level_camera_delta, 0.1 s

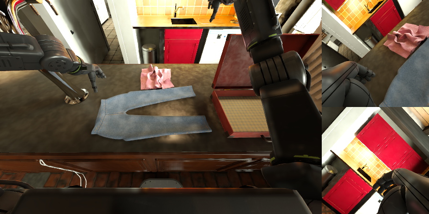R 235 124 658, 0 86 51, 1 -51 86, 57, tips 13 4 104, 18 74 105, 3 74 105, -10 75 102, -23 76 91. L -277 317 385, 0 100 0, 0 0 -100, 81, tips 13 10 103, 18 -89 104, 3 -90 105, -11 -90 102, -24 -88 86. Base. Head 0 52. Camera 551, 0 79 61, 100 0 0

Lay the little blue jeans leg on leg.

R500500500500500500501t500500500i500500500m500499500r500500500l500500500 L500500500 B503509500
